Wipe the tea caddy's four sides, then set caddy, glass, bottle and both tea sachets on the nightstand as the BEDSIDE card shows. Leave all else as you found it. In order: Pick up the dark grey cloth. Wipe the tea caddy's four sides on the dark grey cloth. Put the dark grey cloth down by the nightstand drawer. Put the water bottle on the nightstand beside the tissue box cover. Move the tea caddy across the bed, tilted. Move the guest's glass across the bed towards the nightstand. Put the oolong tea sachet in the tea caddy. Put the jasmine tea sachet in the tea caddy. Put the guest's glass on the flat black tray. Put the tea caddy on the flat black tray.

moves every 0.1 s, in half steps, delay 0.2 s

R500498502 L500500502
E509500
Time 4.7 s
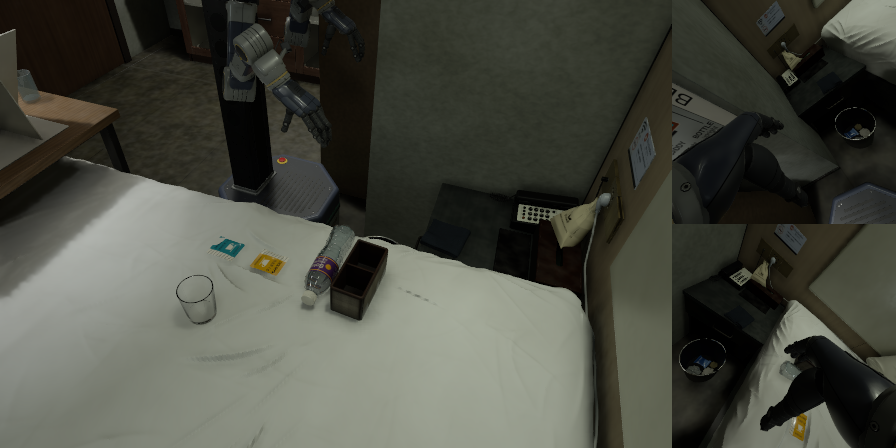C543 R482651492500600500592500461096t515488623i521606624m504606625r487607622l472604602e432649552 L506647601500600500408500539096t515512623i521394624m504394625r487393622l472396602e467652663

E530500
E562499
E595499
E622498
E640498
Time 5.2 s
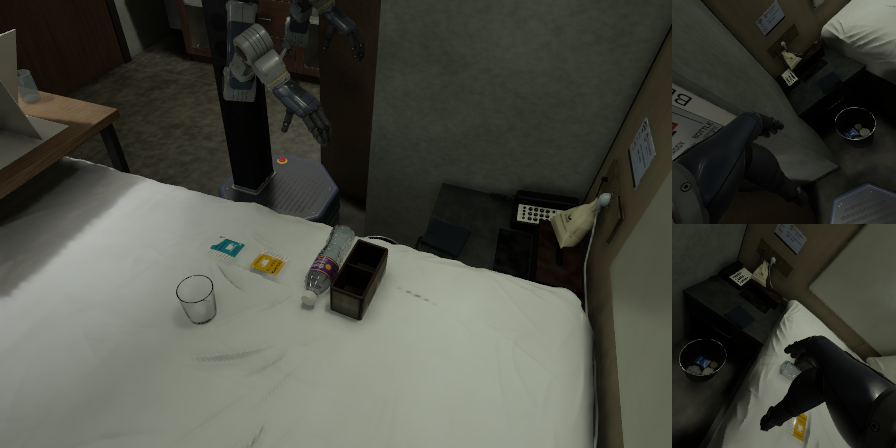C543 R482651492500600500592500461096t515488623i521606624m504606625r487607622l472604602e432649552 L506647601500600500408500539096t515512623i521394624m504394625r487393622l472396602e467652663

L498498503 E647498
E641499
E623499
E595499
E559499
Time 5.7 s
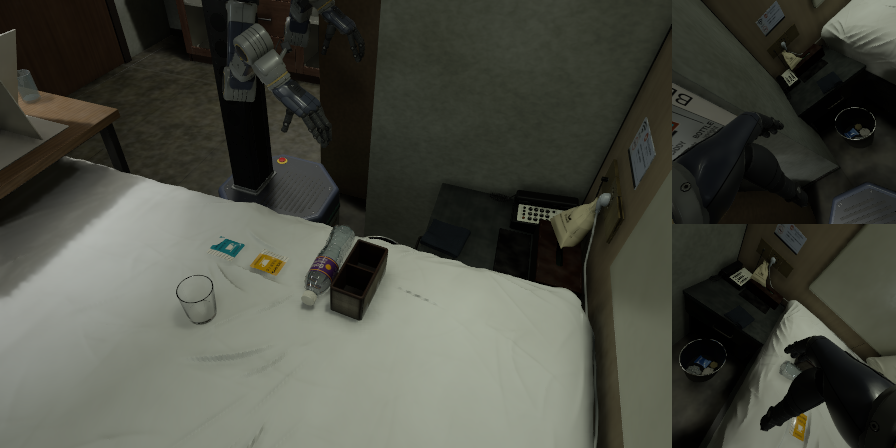C543 R482651492500600500592500461096t515488623i521606624m504606625r487607622l472604602e432649552 L506647601500600500408500539096t515512623i521394624m504394625r487393622l472396602e467652663

hold
hold
hold
hold
hold
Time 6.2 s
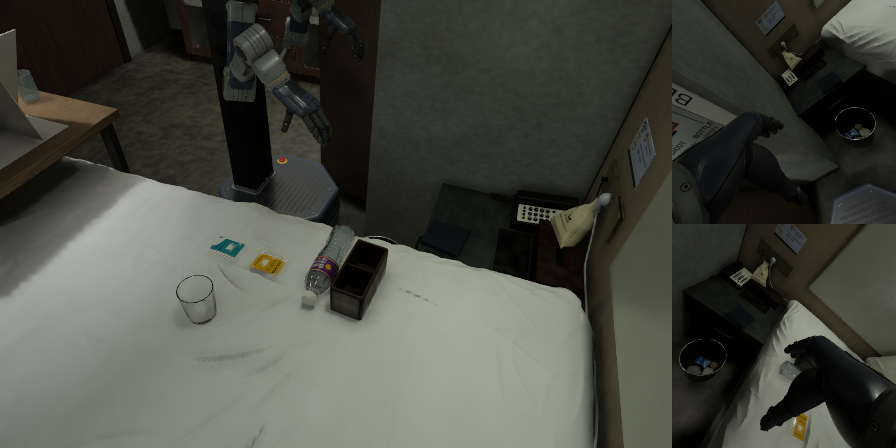C543 R482651492500600500592500461096t515488623i521606624m504606625r487607622l472604602e432649552 L506647601500600500408500539096t515512623i521394624m504394625r487393622l472396602e467652663

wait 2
B503497495
B510490483
B518482469
B526474456
B532467445
B537461437
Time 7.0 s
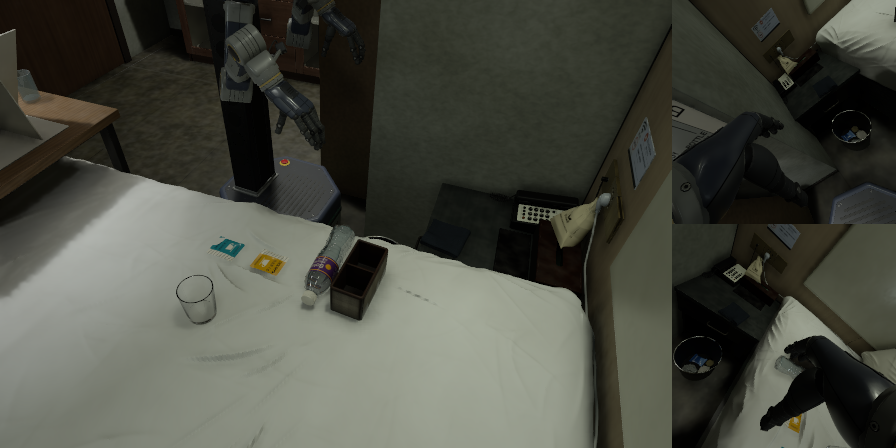C543 R477651486500600500590500457096t515488623i521606624m504606625r487607622l472604602e430649547 L506647594500600500410500543096t515512623i521394624m504394625r487393622l472396602e470652656

B540457431
B541455427
B541455426
B540456428
B537459434
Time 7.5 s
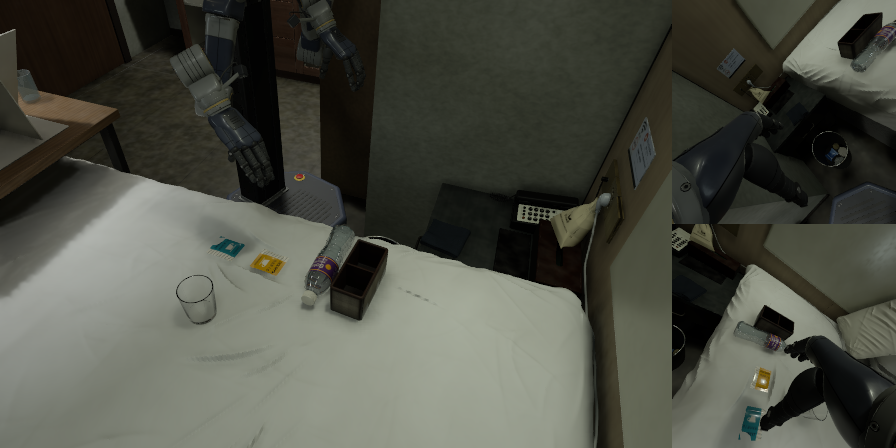C543 R448652453500600500577500436096t515488623i521606624m504606625r487607622l472604602e417649525 L502647550500600500423500564096t515512623i521394624m504394625r487393622l472396602e483652620

B533465442
B528471451
B521479463
B513487477
B506495491
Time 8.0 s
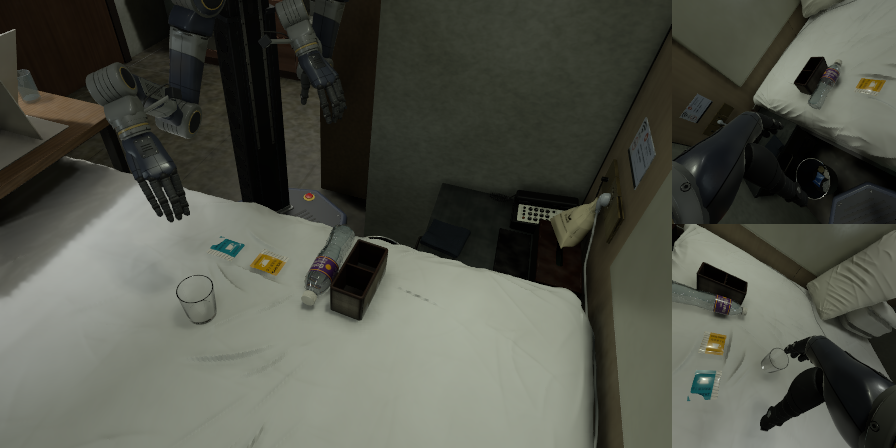C543 R412652429500600501560500420096t515488623i521606624m504606625r487607622l472604602e400649507 L487647511500600501440500580096t515512623i521394624m504394625r487393622l472396602e486652584

hold
hold
hold
hold
hold
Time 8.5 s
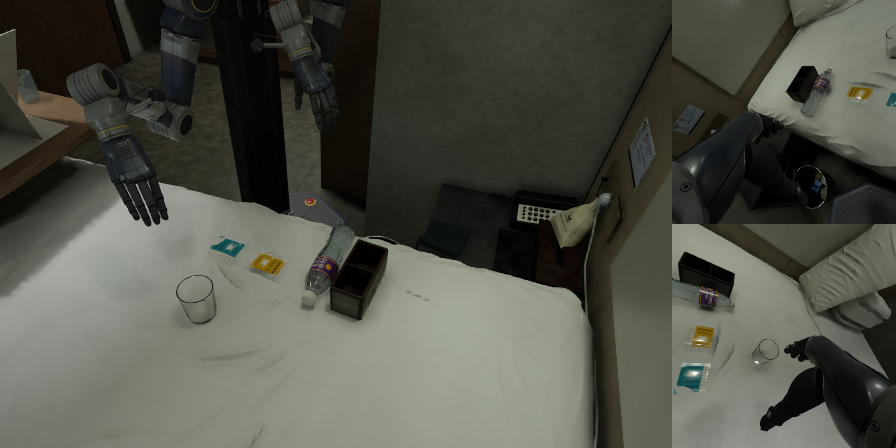C543 R406651427500600500557500418096t515488623i521606624m504606625r487607622l472604602e396649504 L485647506500600500443500582096t515512623i521394624m504394625r487393622l472396602e486652578

R500498503
hold
hold
hold
R517494500500496500500t500504501i500496501m500496500r500496500l500497502 L516496502500498500500t500496501i500504501m500504500r500504500l500503502
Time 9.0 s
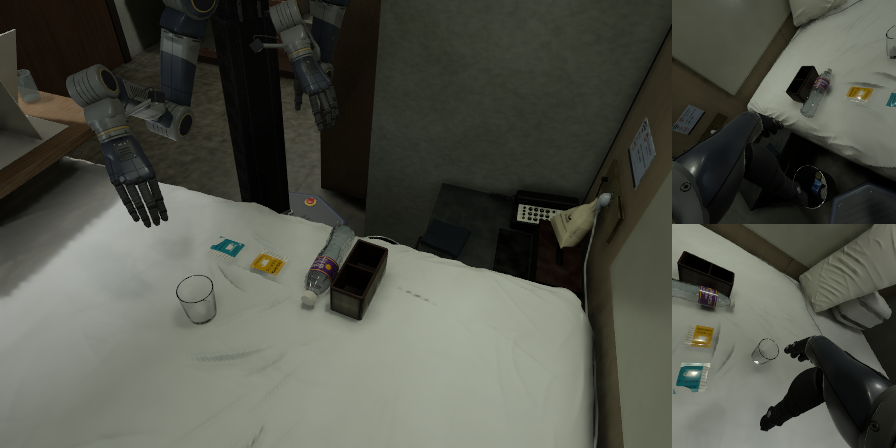C543 R406651426500600500557500418096t515488623i521606624m504606625r487607622l472604602e396649504 L484647505500600500443500582096t515512623i521394624m504394625r487393622l472396602e485652578

R540490500500492500500m500495500r500495500 L535494505500494500500t500489501i500512501m500512500r500512500l500509505e514502492
R571482498500488500500i500496501m500495500r500495500l500497502 L564490505500490500500i500513501m500512500r500512500
R595476496500484500500t500506501i500497501m500499500 L585486506500486500500t500487500i500511500m500512500r500512500l501509504
R610470495500480500500t500501500i500499500m500499500 L598484505500484500500t500488500i500511500m500512500r500512500l501510503
R616470495499478499500 L603484505500482500500t500487500i500511500m500512500r500512500l501510502e490494476
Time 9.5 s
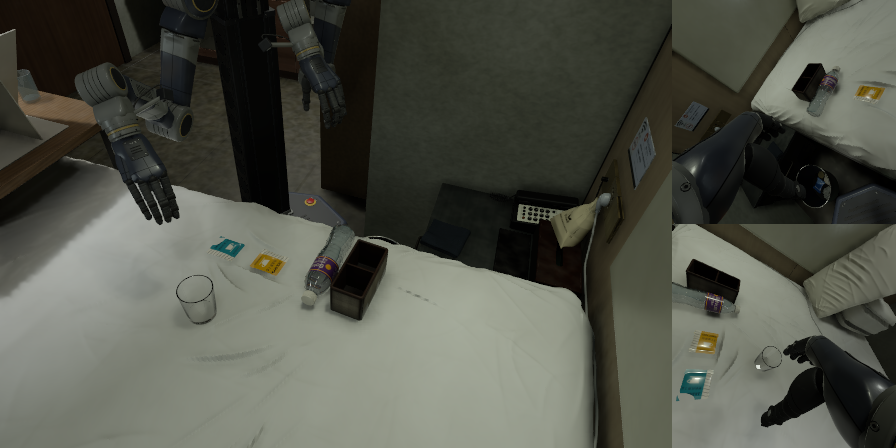C543 R414650426500600501561500421095t515492624i521601625m504602625r488602622l472601604e397648501 L492646505500600501440500580083t515503624i521406626m504404625r488404622l472403606e488652576

R617470494499478499500t500498500 L603482505499482499500t500495500i500501500m500501500r500506500l500506501e486492469
R619470495499478499500 L602482506499482499500t501482499i500507500m500503500r500505500l500505500
R617470497500478500500 L605482506499482499500t499500500i500501500m500501500r500503500
R617470497499478499500 L606482505499484499500t501486498i500510499m500507499
R619470495499480499500 L606482505499484499500t500504500i500501500m500503500
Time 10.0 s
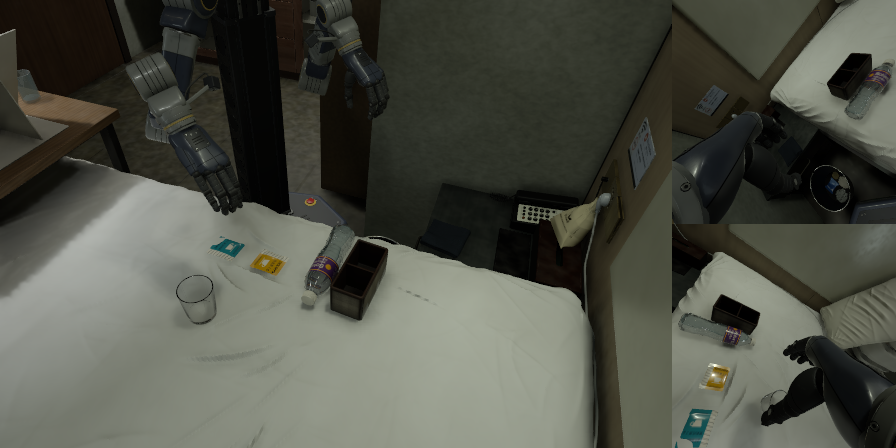C543 R445642423500600501576500435093t515492624i521600625m504601625r488601622l472601604e400643488 L519641506500600500428499569056t515487624i521416626m504415625r488417622l473415609e485651568

R616470495499480499500 L605484506500482500500t500503500m500503500
R613472495499480499500e544456445 L602490506500482500500
R608476495499482499500 L596500504500484497500
R592486496499486499500 L585528501500490497500e521494482
R575494499499490499500 L572558499499494499500e518510510
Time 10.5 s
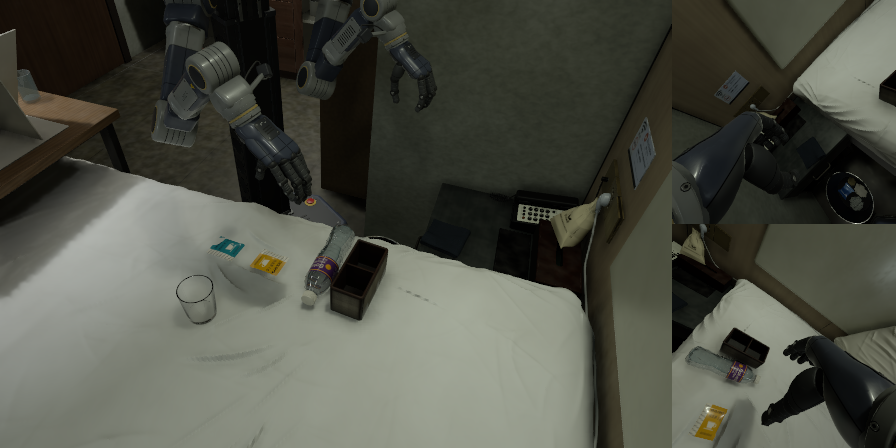C543 R477634420500600501587501451093t515493625i521600625m504601625r488601622l472601604e411632471 L548637506499600500418499557049t515485624i521421626m504421625r488420622l473418609e488644550

R559504500 L561584496499496499500e522528543
R548510500 L555600493
R544512499 L554608492
R547512499 L552610490
R547512499 L551612492
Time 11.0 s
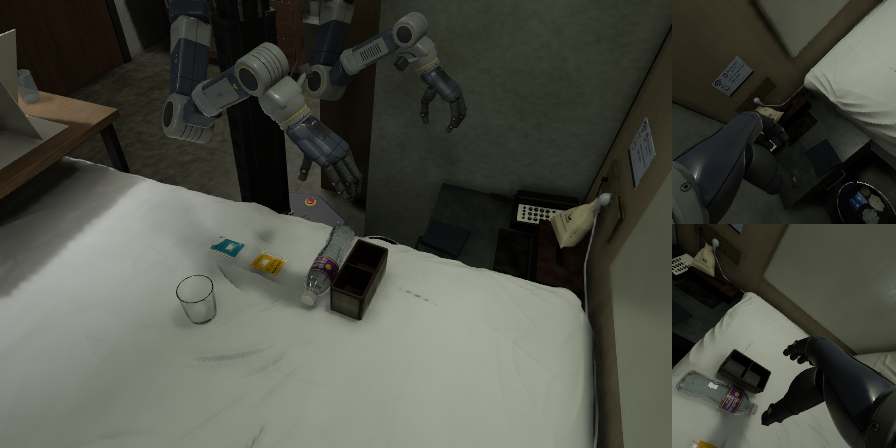C543 R497634419500600500591500458092t515493625i521600625m504601625r488601622l472601604e422626465 L568654504500600501414499552050t515485624i521421626m504421625r488420622l473418609e494647553

R545512500 L550610490
R542510500 L548606492
R538510499 L542596492
R530508499 L533572493
R518504502 L520546494
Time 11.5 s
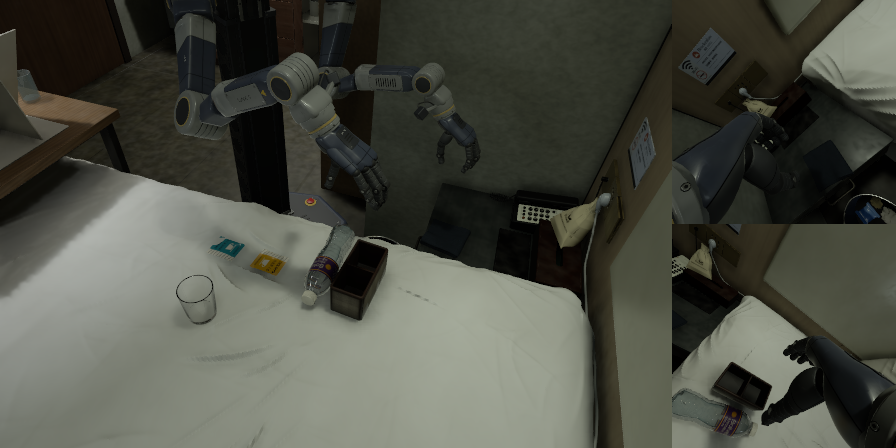C543 R510638418500600500591500458092t515493625i521600625m504601625r488601622l472601604e429623464 L583684502499600501414499552050t515485624i521421626m504421625r488420622l473418609e499650558

R508500503 L507524499e501496490
hold
R499498501
hold
hold
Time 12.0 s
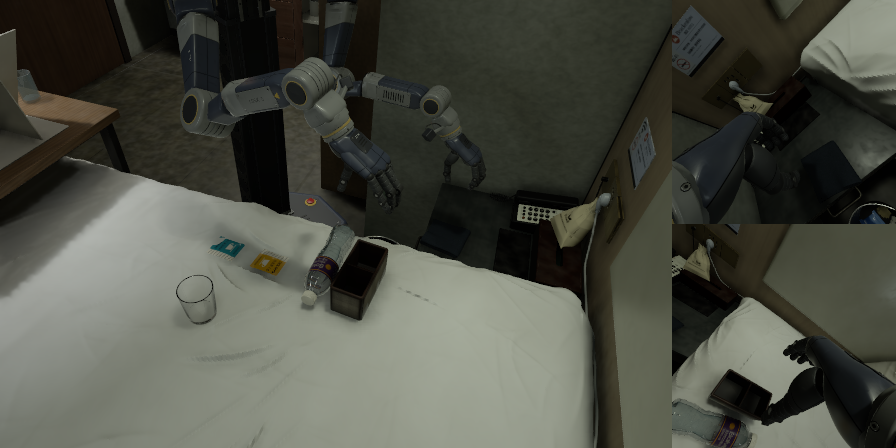C543 R515639418500600500591500458092t515493625i521600625m504601625r488601622l472601604e432622464 L588695500500600500414500552050t515485624i521421626m504421625r488420622l473418609e501649556

hold
hold
R499496504
hold
hold
hold
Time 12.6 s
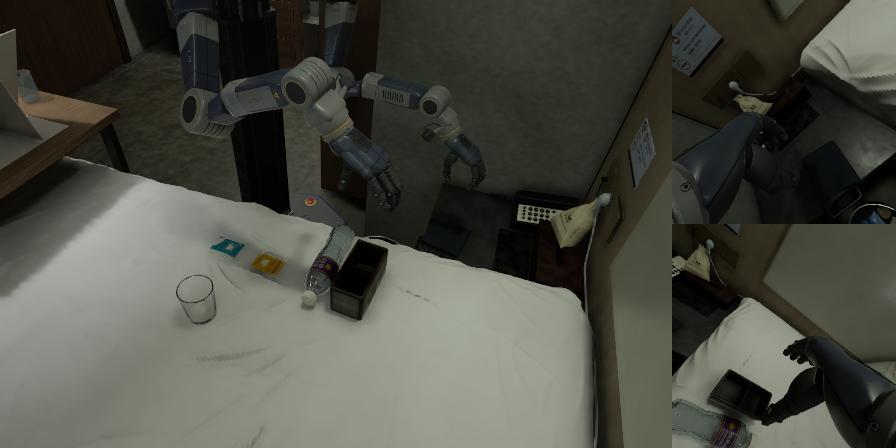C543 R515639418500600500591500458092t515493625i521600625m504601625r488601622l472601604e432622464 L588695500500600500414500552050t515485624i521421626m504421625r488420622l473418609e500649556

R499502501 L499500501
R499512501e500508497 L499510501e501512499
R499524501e500522497 L499524501e501526499
R499536501e501534499 L500536503e500536497
R499544501e501542501 L499546501e501540499
R499548501e500544503 L499550501e501542499
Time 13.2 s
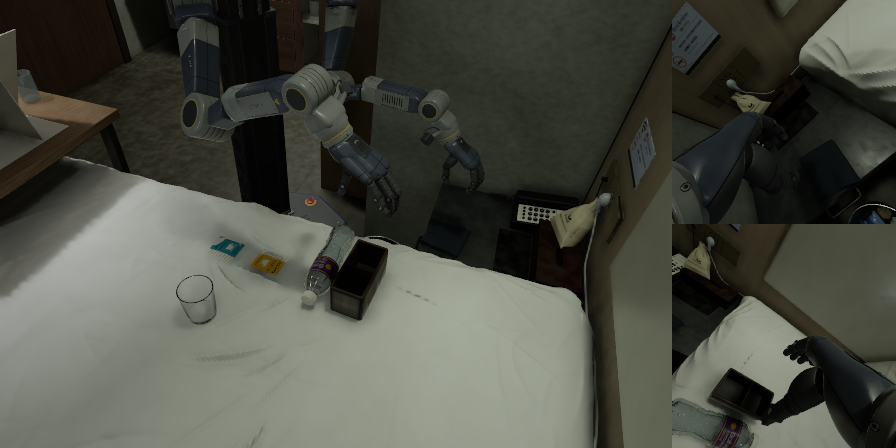C543 R515643418500600500591500458092t515493625i521600625m504601625r488601622l472601604e432625464 L588699500500600500414500552050t515485624i521421626m504421625r488420622l473418609e501652556

R499546501e501542501 L500546503e501540499
R499538501e501538499 L499538501e501538496
R500536503e501538499 L499536501e501538496
R500538503e501538499 L500538500e501540496
R499540501e503540500 L501538501e503540497
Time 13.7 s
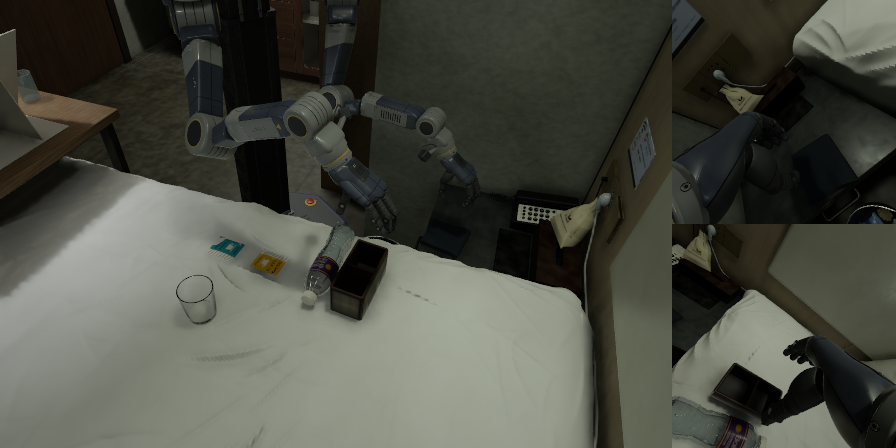C543 R515655418500600500591500458092t515493625i521600625m504601625r488601622l472601604e432637464 L588712500500600500414500552050t515485624i521421626m504421625r488420622l473418609e500663557

R499538501e503540500 L499538501e500540497
R500540503e501540499 L499540501e500540497
R500540503e501540499 L499540501e500540497
R499540501e501540499 L499540501e501540499
R499538501e503540500 L499538501e501540499
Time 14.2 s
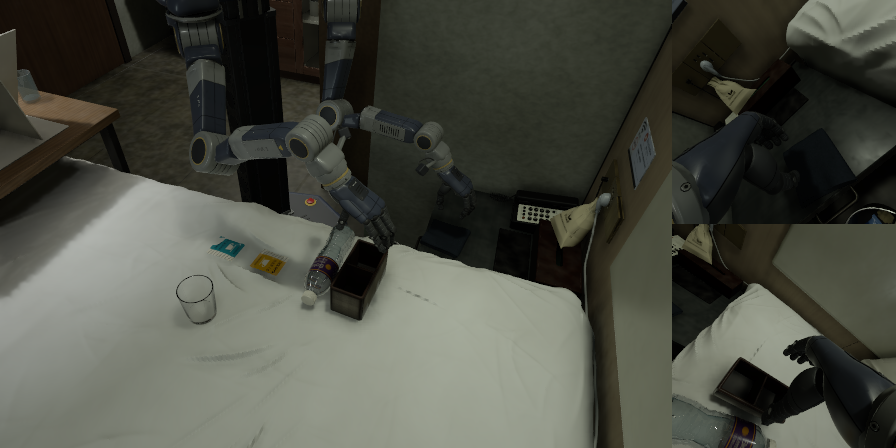C543 R515667418500600500591500458092t515493625i521600625m504601625r488601622l472601604e432648464 L588723500500600500414500552050t515485624i521421626m504421625r488420622l473418609e500675556

R499534501e501538499 L500536503e501540496
R499526501e503532494 L500526500e500538494
R499512501e503518497 L500512500e500524494
L499502501
hold
